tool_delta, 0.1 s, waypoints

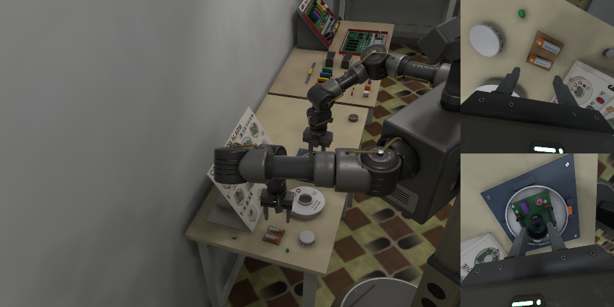R 260 1154 1302, 1 100 0, 88 -1 -47, 39. L 69 1167 988, -1 100 -3, -97 0 25, 68. Base. Camera 1227, -6 65 76, 100 9 0

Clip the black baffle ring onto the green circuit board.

R500499505501500500491 L541510507499497518500 B500500500
